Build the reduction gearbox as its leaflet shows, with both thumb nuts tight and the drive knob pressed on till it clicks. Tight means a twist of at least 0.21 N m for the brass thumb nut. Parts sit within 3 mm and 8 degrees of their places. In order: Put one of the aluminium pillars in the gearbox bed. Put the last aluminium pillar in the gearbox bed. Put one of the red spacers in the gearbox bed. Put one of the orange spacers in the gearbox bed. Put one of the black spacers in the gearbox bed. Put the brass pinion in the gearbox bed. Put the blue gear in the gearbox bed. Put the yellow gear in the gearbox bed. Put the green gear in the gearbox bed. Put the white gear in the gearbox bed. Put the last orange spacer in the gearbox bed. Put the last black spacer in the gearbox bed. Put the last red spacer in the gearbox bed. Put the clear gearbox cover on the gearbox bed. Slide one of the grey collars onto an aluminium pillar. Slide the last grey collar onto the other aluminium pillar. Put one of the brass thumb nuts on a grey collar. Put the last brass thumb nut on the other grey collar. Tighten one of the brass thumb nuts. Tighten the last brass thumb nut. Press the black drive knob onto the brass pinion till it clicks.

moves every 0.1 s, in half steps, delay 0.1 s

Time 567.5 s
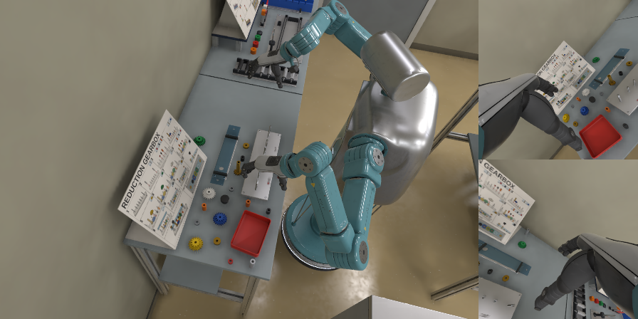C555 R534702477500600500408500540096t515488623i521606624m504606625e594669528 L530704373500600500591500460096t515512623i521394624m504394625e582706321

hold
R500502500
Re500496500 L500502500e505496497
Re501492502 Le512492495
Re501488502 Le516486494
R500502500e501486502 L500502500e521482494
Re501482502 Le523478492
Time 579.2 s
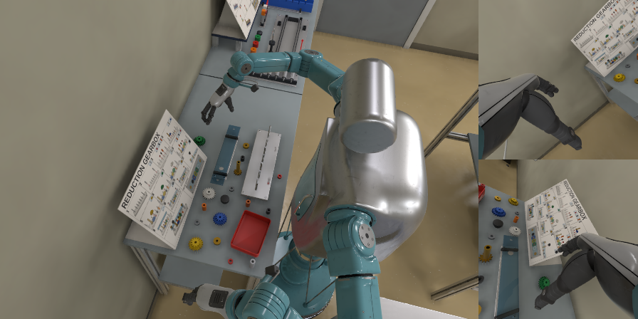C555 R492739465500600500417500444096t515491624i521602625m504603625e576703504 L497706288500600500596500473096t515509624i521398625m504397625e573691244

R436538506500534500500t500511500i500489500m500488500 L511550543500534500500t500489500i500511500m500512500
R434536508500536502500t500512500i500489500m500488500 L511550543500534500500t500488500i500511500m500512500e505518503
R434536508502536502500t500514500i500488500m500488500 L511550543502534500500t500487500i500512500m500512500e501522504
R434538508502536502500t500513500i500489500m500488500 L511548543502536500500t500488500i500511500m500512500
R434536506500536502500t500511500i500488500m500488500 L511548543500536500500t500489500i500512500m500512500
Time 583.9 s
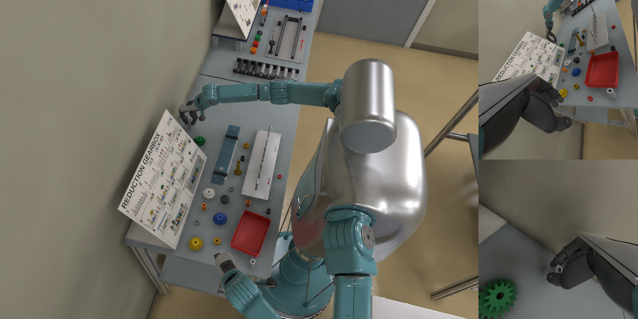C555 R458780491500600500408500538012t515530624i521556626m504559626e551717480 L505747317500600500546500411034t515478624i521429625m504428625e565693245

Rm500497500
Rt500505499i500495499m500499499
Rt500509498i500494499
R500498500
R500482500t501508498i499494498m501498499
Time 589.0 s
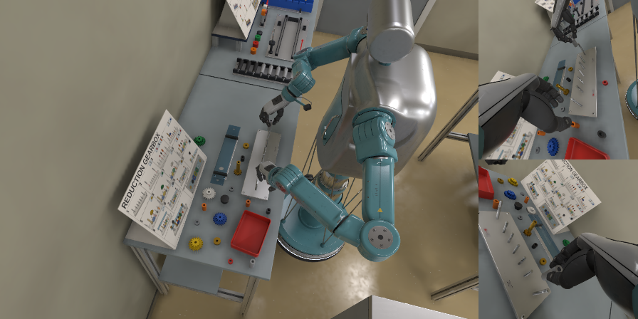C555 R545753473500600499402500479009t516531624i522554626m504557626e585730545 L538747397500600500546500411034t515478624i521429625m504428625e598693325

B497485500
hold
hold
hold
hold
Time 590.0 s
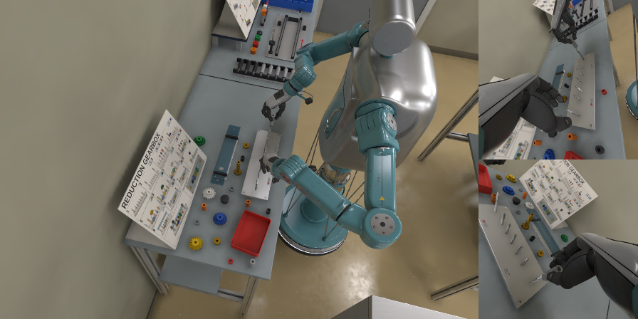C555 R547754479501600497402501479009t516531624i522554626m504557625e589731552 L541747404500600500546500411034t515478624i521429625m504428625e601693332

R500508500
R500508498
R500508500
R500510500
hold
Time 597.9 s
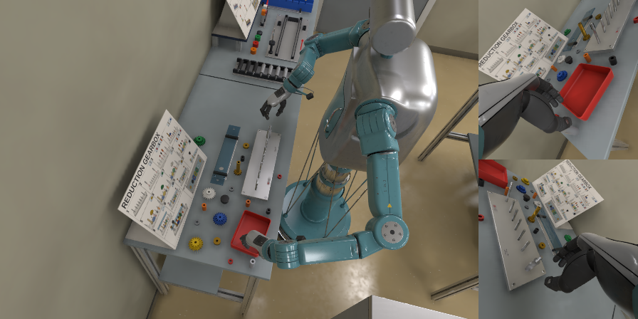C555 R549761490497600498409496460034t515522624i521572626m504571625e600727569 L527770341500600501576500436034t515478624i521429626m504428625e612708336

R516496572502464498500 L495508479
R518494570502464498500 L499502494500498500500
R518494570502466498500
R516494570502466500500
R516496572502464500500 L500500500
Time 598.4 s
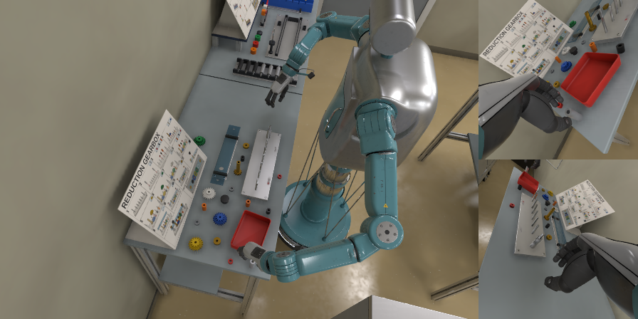C555 R554759509499600499426498432034t515522624i521572626m504571625e612712587 L526772335500600501579500439034t515478624i521429626m504428625e610709336

R516496572502464498500
R516494570502464498500
R517494568502464498500
R515496556500470500500
R509496541500478500500
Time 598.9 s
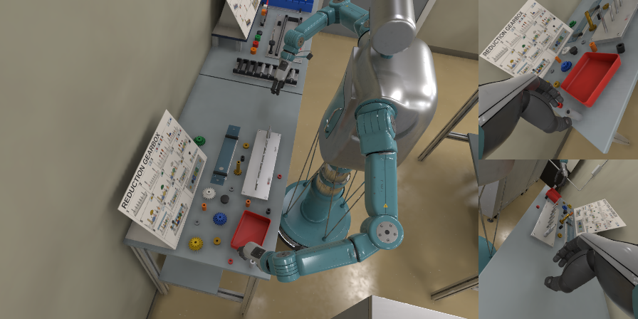C555 R559758527500600500452500412034t515522624i521572626m504571625e623700595 L526772335500600501579500439034t515478624i521429626m504428625e610709336

R505498521
R502500508502496500500
hold
hold
hold
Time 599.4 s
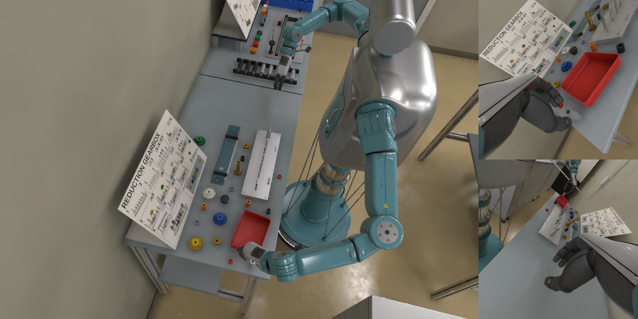C555 R560757533500600500461500408034t515522624i521572626m504571625e625698596 L526772335500600500579500439034t515478624i521429626m504428625e610709336

hold
L502500498
hold
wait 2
L500516502498500500500t500495500i500505500m500504500
L501532504
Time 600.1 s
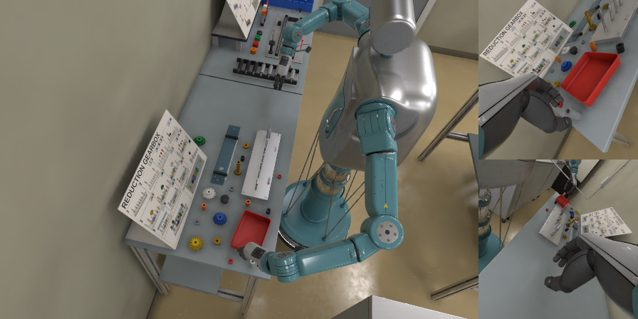C555 R560757533500600500461500408034t515522624i521572626m504571625e625698596 L526772334500600500579500439034t515478624i521429626m504428625e610709336

L501538504i500506500m500504500
L498534502t500496500i500506500m500504500
L500522500t500496500i500506500m500504500
L500510500t500496500i500506500m500504500
Lt500496500i500506500m500504500
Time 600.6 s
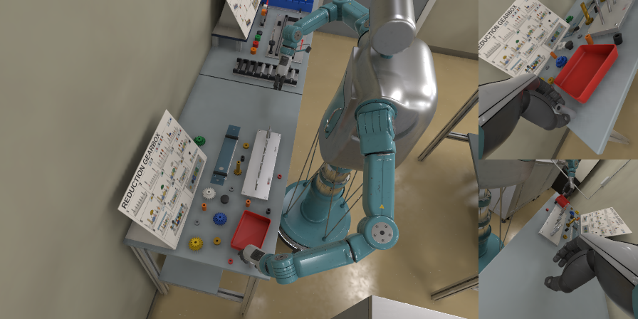C555 R560757533500600500461500408034t515522624i521572626m504571625e625698596 L526780335500600500579500439019t515471624i521438626m504435625e609712338

Lt500496500i500506500m500504500
Lt500501500i500501499m500504500
Lm500505500
Li500500499m500505500
Lm500505500
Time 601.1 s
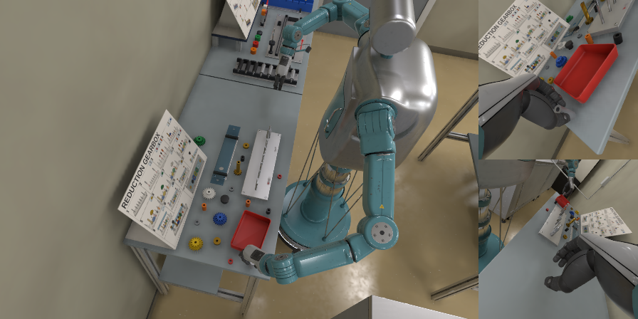C555 R560757533500600500461500408034t515522624i521572626m504571625e625698596 L526780335500600500579500439014t515470624i521441625m504441625e609712338

Li500499500m500505500
L500498500t500497500i500501500m500500499
L500484500t500493498i500502499m500500499
L500464502t500494499m500499500
L502436516i500503499m500501500
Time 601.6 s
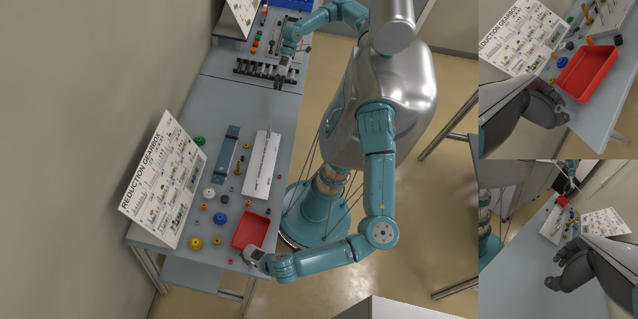C555 R560757533500600500461500408034t515522624i521572626m504571625e625698596 L526778335500600500579500439011t515469624i521441625m504444625e609712337

L502420534t500496499i500504499m500502499e523464485
L504430563t500495499m500503499
L505452587t500494499i499504499
L506470601t500493498i499505499
L507482607t500492498
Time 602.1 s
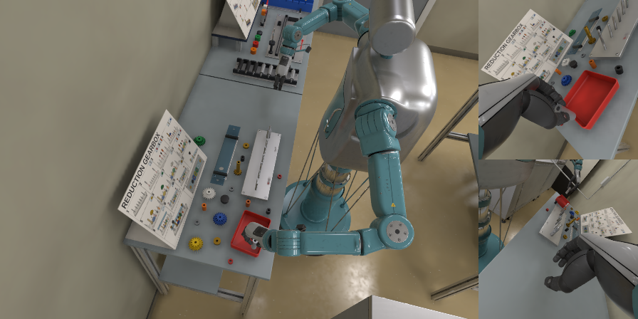C555 R560757533500600500461500408034t515522624i521572626m504571625e625698596 L527762350500600499579500439010t515468624i521442625m504444625e615706335

L506486609
L506486609m500503498e484482493
L506486607e476482493
L507486607
L507486607
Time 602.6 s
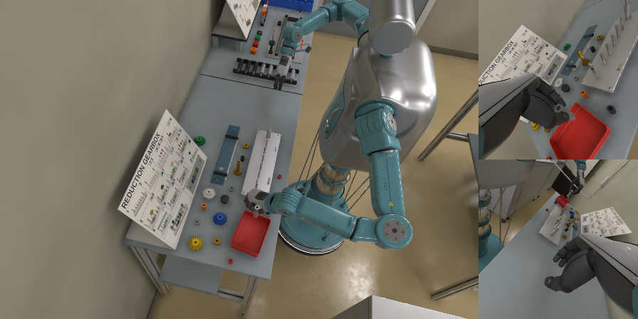C555 R560757533500600500461500408034t515522624i521572626m504571625e625698596 L529758379500600499579499439010t515468624i521442625m504444625e613703334

L506486607
L506486599
L504488591e408428500
L502490573502498500500e390376510
L504492552
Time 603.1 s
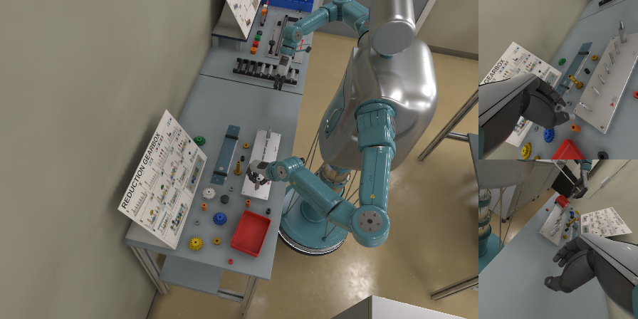C555 R560757533500600500461500408034t515522624i521572626m504571625e625698596 L531755405500600499579500439010t515468624i521442625m504444625e595693333

L506496536
L504500520
hold
hold
hold
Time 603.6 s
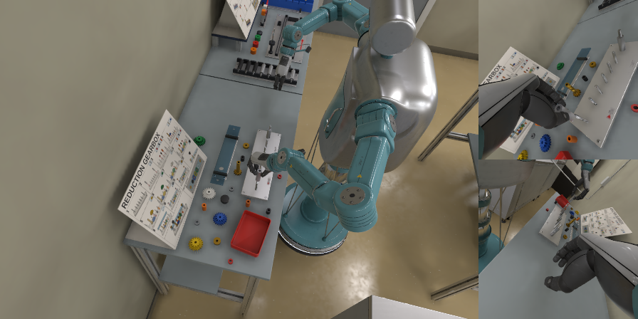C555 R560757533500600500461500408034t515522624i521572626m504571625e625698596 L532754411500600499579500439010t515468624i521442625m504444625e580674337

hold
L498502498509500496500
L498504498519500494500i500506498m500502500
L498506500515500495500
L500506500
L500506502t501494498i499505498
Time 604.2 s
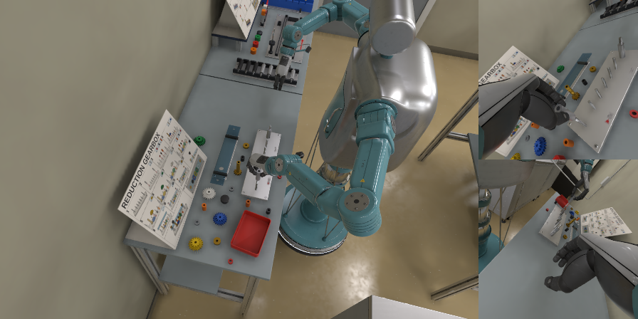C555 R560757533500600500461500408034t515522624i521572626m504571625e625698596 L531755411503600508579503439010t515468624i521442625m504444625e583677336

L500508500t501495499i499504499m501501499
L500508500
L500508498i500503499
L500508498t500494498i500504498
Lt500493498i500505498m500502499
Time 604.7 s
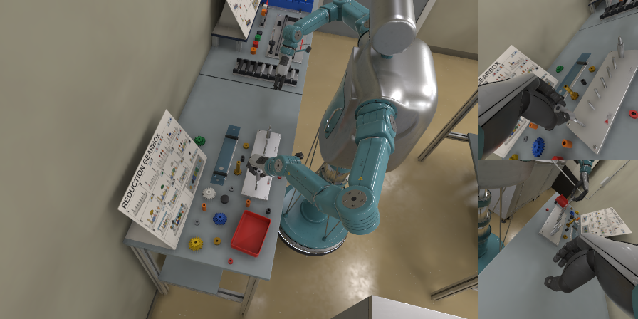C555 R560757533500600500461500408034t515522624i521572626m504571625e625698596 L531756411503600509579503439010t515468624i521442625m504444625e582676336

Lt500492498
hold
hold
L500496498
L498488498
L498490500
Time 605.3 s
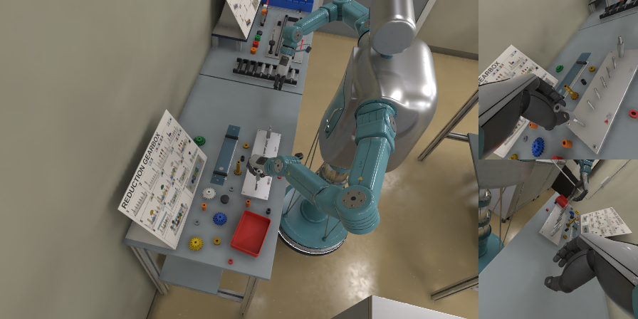C555 R560757533500600500461500408034t515522624i521572626m504571625e625698596 L531756411503600508579503439010t515468624i522442625m504444625e582676336

hold
hold
L500498500
hold
hold
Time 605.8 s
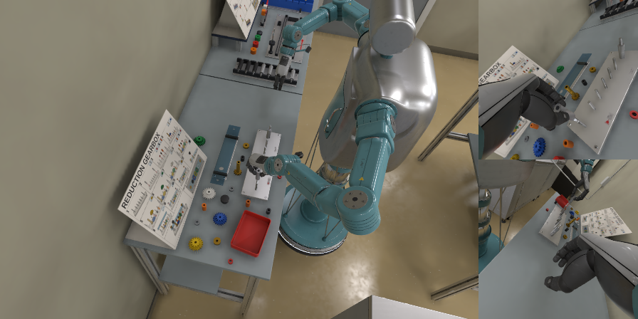C555 R560757533500600500461500408034t515522624i521572626m504571625e625698596 L531755411503600508579502439010t515467624i522442625m504444625e582676336

L504504501497500505500
L506506501496500509500
L504504499497500507500
L502504500498500502500
L500506500
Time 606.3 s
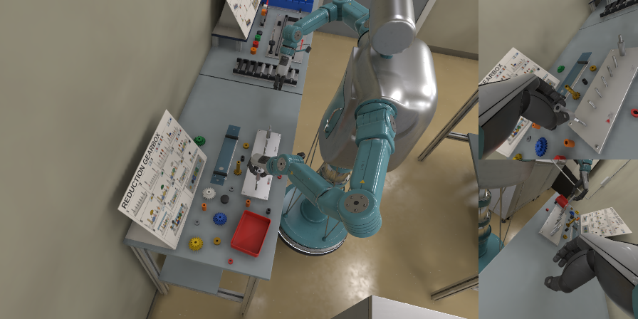C555 R560757533500600500461500408034t515522624i521572626m504571625e625698596 L532755411499600507579505439010t515467624i522442625m504444625e584678335

L500508502
L500508500
L500508500
hold
hold
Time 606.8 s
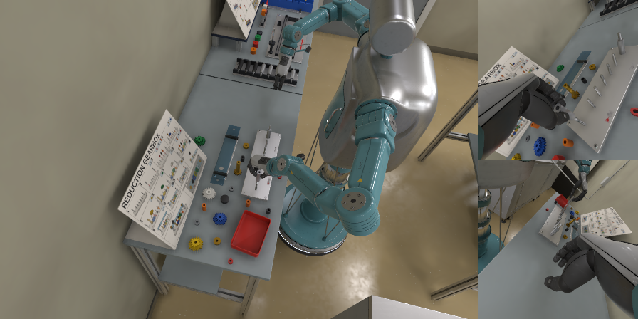C555 R560757533500600500461500408034t515522624i521572626m504571625e625698596 L532757411499600506579504439010t515467624i522442625m504444625e582677336

hold
L500514498
L500530498
L498548498
Re500500500 L498560500t502493498i499506498e456504522
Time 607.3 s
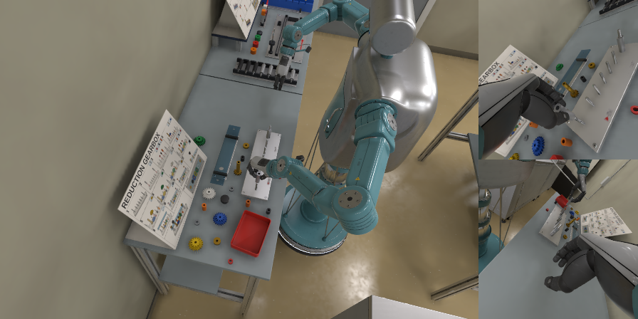C555 R560757533500600500461500408034t515522624i521572626m504571625e625698596 L532760411499600506579504439010t515467624i522442625m504444625e580677337

L500564500e451504527
L498560500e440494536
L500544500t500494498i499505498e443490539
L500526500t500495499m500501500e458488532
L500512500i500504499
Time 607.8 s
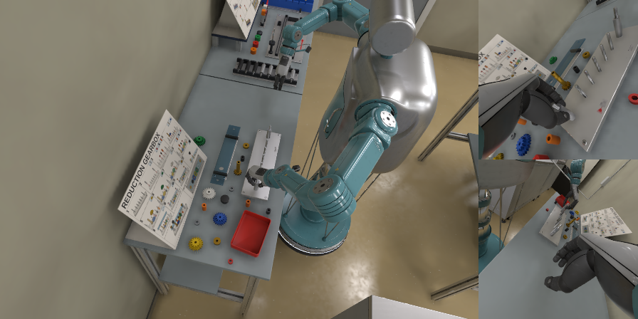C555 R560757533500600500461500408034t515522624i521572626m504571625e625698596 L531775411499600506579504439010t516468624i521442625m504444625e566676345

hold
hold
Lt500493498i499505498
Lt500489497i499508497m500502499
Lt501479492i499514494m500506497e486490511
Lt503468485i499521490m501510495e474480520
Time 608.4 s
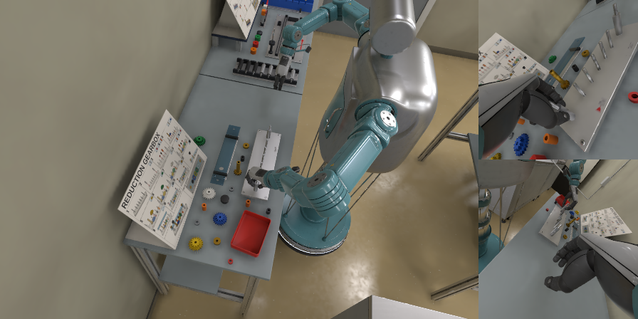C555 R560757533500600500461500408034t515522624i521572626m504571625e625698596 L531777411499600506579504439009t516468624i521442625m504444625e564675347

Lt504467484i499522489m501510495e472474529
Li499523489m501511495e469474534
Lt501479492i500515494m500507497e472476531
Lt500495499i501504499m500502500
L500500500500502498500t499501500i500499500m500499500
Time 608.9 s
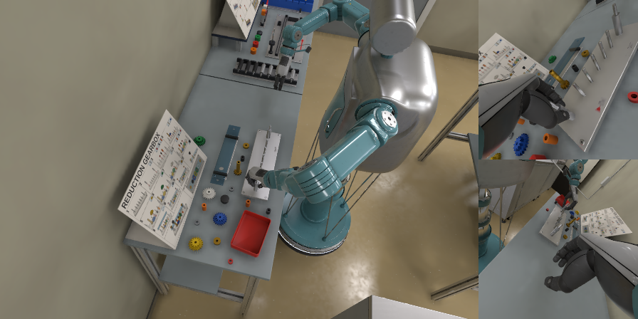C555 R560758533500600500461500408034t515522624i521572626m504571625e625698596 L532777411499600506579505439007t517466624i520443625m504445625e557669354

L500500498t499501500i500498500m500498500
Lt500501500i500498500m500497500
L500498500t500502500i500498500m500497500
L500492500t499507500i500493500m500489500
L500476500t499512500i500488500m500487500
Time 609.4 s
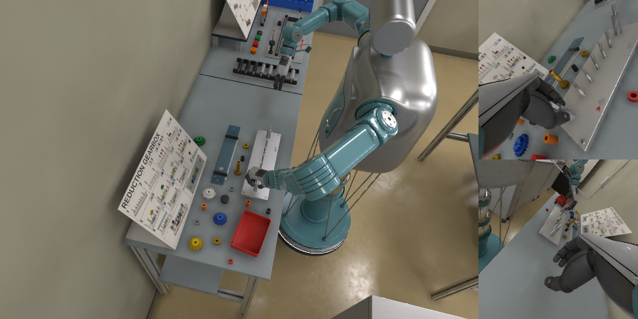C555 R560757533500600500461500408034t515522624i521572626m504571625e625698596 L531776411500600506579504438013t516469624i521440625m504442625e556669355

L497456495t499508500i500490500
L490438474t500504500i500495500
L482440447498500500500
L473470418
L468502401496500499500
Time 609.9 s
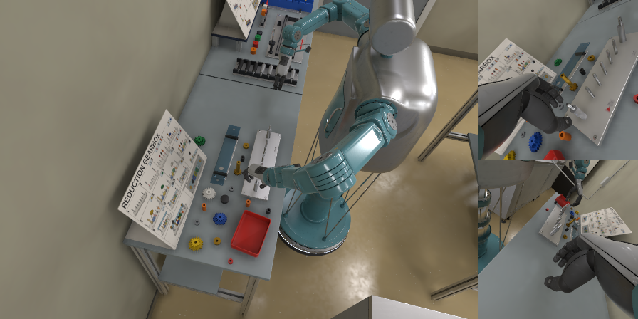C555 R560757533500600500461500408034t515522624i521572626m504571625e625698596 L529765405500600506579504438034t515478624i521429625m504429625e564658350

L466518393
L464520393496498499500
L466522393
L466522393496500501500e544558470
L466520393e536560478
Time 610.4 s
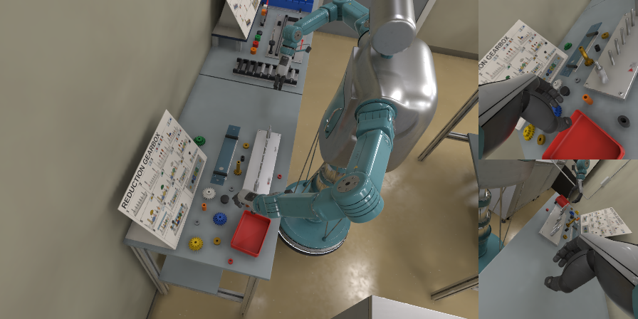C555 R560757533500600500461500408034t515522624i521572626m504571625e625698596 L520768378500600503579502439034t515478624i521429625m504429625e580666338

Re500502500 L464520393496500499500e529566483
L464518393e538598487
L467522390496498501500
L471534396496498501500
L473542416496498499500
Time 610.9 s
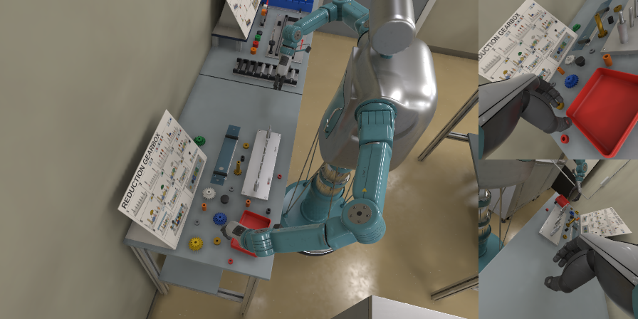C555 R560757533499600500461500408034t515522624i521572626m504571625e625698596 L511773350500600502579501438034t515478624i521429625m504429625e590690334

L482546455
L493540485
L497522497
hold
hold
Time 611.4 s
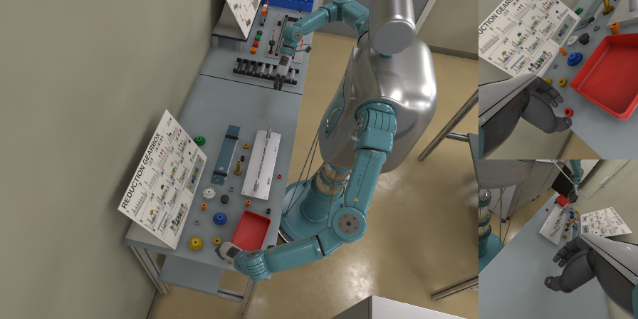C555 R560757533500600500461500408034t515522624i521572626m504571625e625698596 L508783338501600500579499439034t515478624i521429625m504429625e587707340

hold
L500510502t500496500i500503500m500504500
L500520502t500495500i500504500m500505500
L500524502t500495500i500504500m500505500
L498522502t500496500i500504500m500505500
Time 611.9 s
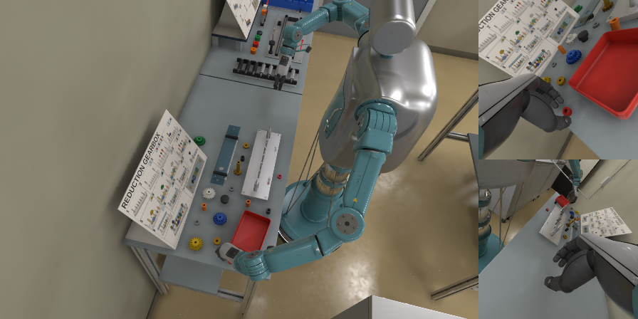C555 R560757533500600500461500408034t515522624i521572626m504571625e625698596 L507786338500600500579499439027t515475624i521432625m504432625e586709340

L500514500t500496500i500504500m500505500
L500506500t500496500i500504500m500505500
Lt500496500i500504500m500505500
L500502500t499496500i500504500m500505500
Lt499496500i500504500m500505500
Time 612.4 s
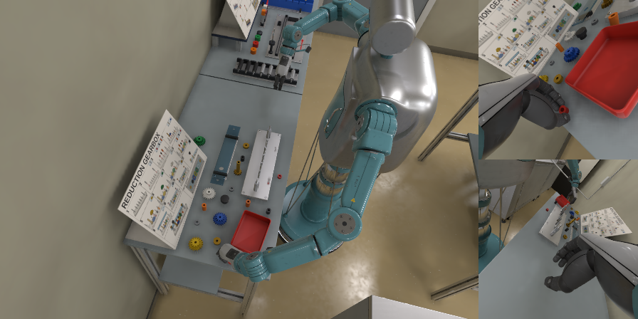C555 R560757533500600500461500408034t515522624i521572626m504571625e625698596 L507788338500600500579499439016t516469624i521438625m504440625e585711342

Lt499496500i500505500m500505500
Lt500501500i501500500m500505500
Lm500505500
Lt501496499i500503499m500501499
L500500500t501490498i499506499
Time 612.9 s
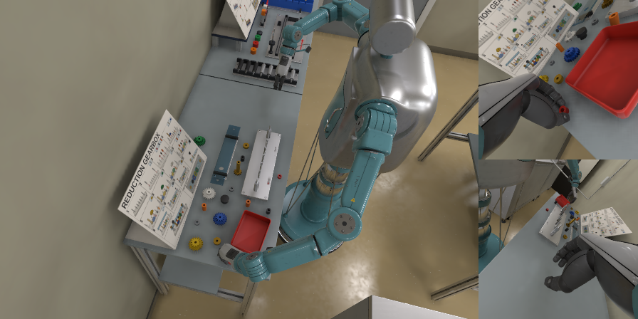C555 R560757533500600500461500408034t515522624i521572626m504571625e625698596 L507788338500600500579500439012t515469625i522439626m504446626e585711342

L500488500t501487497i499508498m500500499
L500472500t500489497i500507498m500502499
L500444498
L500422500500500502500t501491498
L500412500
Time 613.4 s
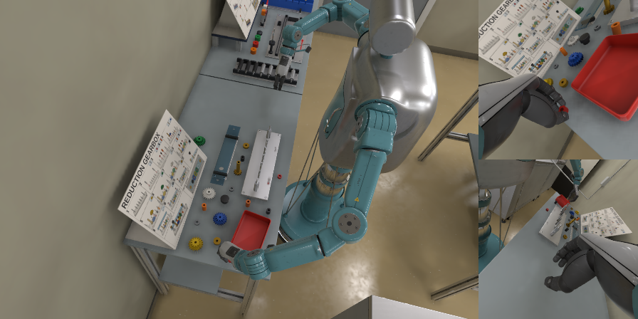C555 R560757533500600500461500408034t515522624i521572626m504571625e625698596 L507780338500600499579499439009t515466624i522440626m504444625e587706339

L500416500e507428478
L500434500e505442487
L500458502e498456492
L500480502e497474497
Le496492499
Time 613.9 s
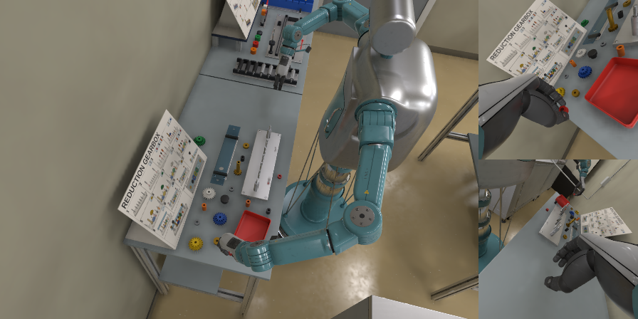C555 R560757533500600500461500408034t515522624i521572626m504571625e625698596 L507763338500600499579500439009t515466625i522440626m504444625e589689334

hold
hold
hold
hold
L491498514503500505500
L481496533507500515500
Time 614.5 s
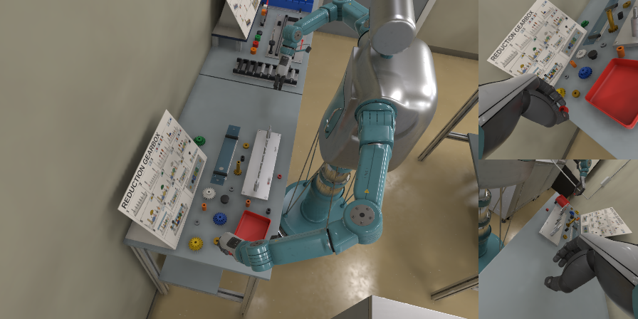C555 R560757533500600500461500408034t515522624i521572626m504571625e625698596 L507763338500600500579500439009t515466625i522440626m504444625e589688334

L468496556512500524500
L459494573513500532500
L455490582516498535500
L458488585516494533500
L458484587516490533500
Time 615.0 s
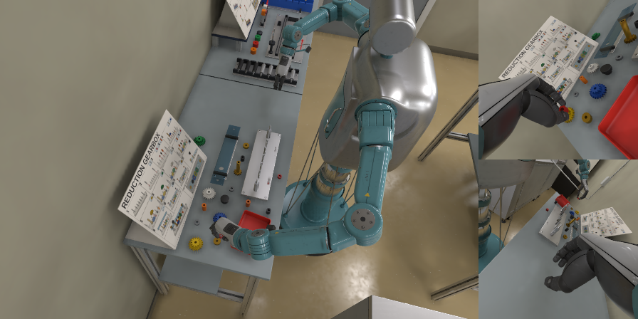C555 R560757533500600500461500408034t515522624i521572626m504571625e625698596 L498761354478597510577523441009t515466625i522440626m504444625e591694334

L460480589518488533500
L466478594517482529500
L471480601517478523500
L483482590514480515500
L494488573510482508500
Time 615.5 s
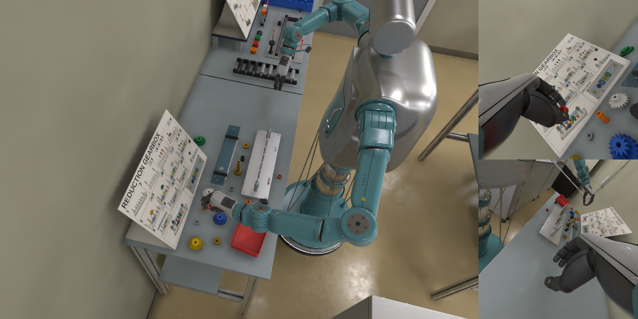C555 R560757533500600500461500408034t515522624i521572626m504571625e625698596 L487756379452586518574551457009t515466625i522440626m504444625e590701336

L499494562509482504500
L508500572508484498500
L520506592506484490500
L535510603502486483500
L551514601499492476500
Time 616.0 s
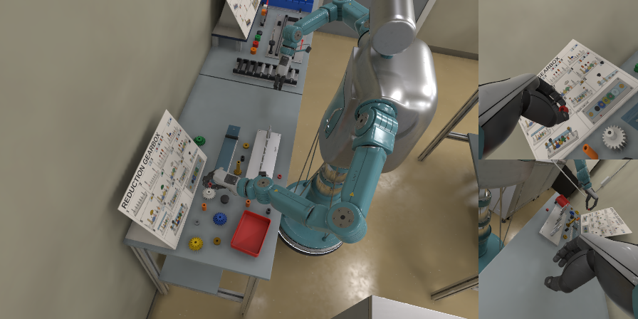C555 R560757533500600500461500408034t515522624i521572626m504571625e625698596 L488755399448584517579555474009t515466625i522440626m504444625e582700339

L562516595496500474500
L567516590494506473500
L572514584492510473500
L579510579490516472500
L584508572490520474500
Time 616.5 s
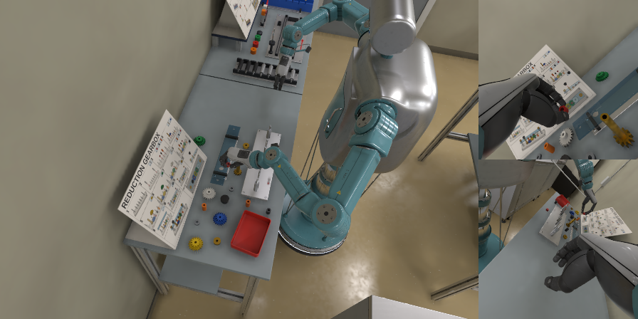C555 R560757533500600500461500408034t515522624i521572626m504571625e625698596 L505759424468594513590534472009t515466625i522440626m504444625e575709346

L584506563488524474500
L584506555487526476500
L583504549487528478500
L577510542488528482500e477510524
L565516533488526484500
